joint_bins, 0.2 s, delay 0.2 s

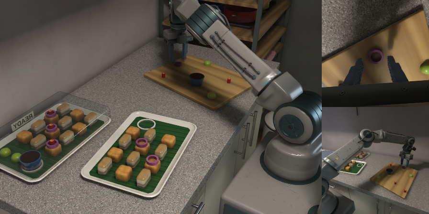R joints 9 62 -51 55 44 79 -16, 644 -333 53, -1 -1 -100, -55 -83 1, 47. Torso joints 518. Camera -81 850 682, 48 -70 -53, -82 -57 0

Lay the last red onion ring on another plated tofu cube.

128 129 128 128 128 127 128 108 128
